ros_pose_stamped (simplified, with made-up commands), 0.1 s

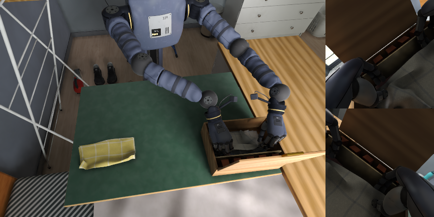R 774 73 65, 26 12 -96, 97 -3 25, 20, tips 15 29 125, 23 64 125, 6 64 125, -10 41 63, -22 40 57. L 805 237 64, 19 -22 -96, -89 36 -26, 19, tips 15 -30 125, 24 -64 126, 6 -64 125, -10 -41 64, -22 -40 58. Base. Camera 997 -274 799, -55 18 -82, 31 95 0
right_pose: {position: {x: 0.7745, y: 0.0735, z: 0.0649}, orientation: {x: 0.706, y: 0.694, z: 0.137, w: 0.046}}
right_gripper: {position: 0.0197}
right_thumb: {thumb_x: 0.0149, thumb_y: 0.0293, thumb_z: 0.1247}
right_index: {index_x: 0.0234, index_y: 0.0640, index_z: 0.1254}
right_middle: {middle_x: 0.0060, middle_y: 0.0640, middle_z: 0.1254}
right_ring: {ring_x: -0.0100, ring_y: 0.0411, ring_z: 0.0630}
right_little: {little_x: -0.0221, little_y: 0.0399, little_z: 0.0571}
left_pose: {position: {x: 0.8047, y: 0.2368, z: 0.0645}, orientation: {x: -0.545, y: 0.826, z: -0.145, w: 0.020}}
left_gripper: {position: 0.0192}
left_thumb: {thumb_x: 0.0153, thumb_y: -0.0297, thumb_z: 0.1248}
left_index: {index_x: 0.0238, index_y: -0.0636, index_z: 0.1256}
left_middle: {middle_x: 0.0064, middle_y: -0.0642, middle_z: 0.1253}
left_ring: {ring_x: -0.0099, ring_y: -0.0410, ring_z: 0.0636}
left_little: {little_x: -0.0218, little_y: -0.0397, little_z: 0.0576}
base: {forward: 0.0000, left: 0.0000, turn_left: 0.000}

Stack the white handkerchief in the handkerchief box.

right_pose: {position: {x: 0.7737, y: 0.0737, z: 0.0646}, orientation: {x: 0.706, y: 0.694, z: 0.137, w: 0.046}}
right_thumb: {thumb_x: 0.0149, thumb_y: 0.0294, thumb_z: 0.1245}
right_index: {index_x: 0.0234, index_y: 0.0642, index_z: 0.1254}
right_middle: {middle_x: 0.0060, middle_y: 0.0641, middle_z: 0.1254}
right_ring: {ring_x: -0.0100, ring_y: 0.0411, ring_z: 0.0654}
right_little: {little_x: -0.0220, little_y: 0.0402, little_z: 0.0579}
left_pose: {position: {x: 0.8039, y: 0.2370, z: 0.0652}, orientation: {x: -0.545, y: 0.826, z: -0.145, w: 0.020}}
left_gripper: {position: 0.0190}
left_thumb: {thumb_x: 0.0154, thumb_y: -0.0300, thumb_z: 0.1247}
left_index: {index_x: 0.0237, index_y: -0.0632, index_z: 0.1257}
left_middle: {middle_x: 0.0064, middle_y: -0.0647, middle_z: 0.1257}
left_ring: {ring_x: -0.0099, ring_y: -0.0410, ring_z: 0.0661}
left_little: {little_x: -0.0213, little_y: -0.0397, little_z: 0.0588}
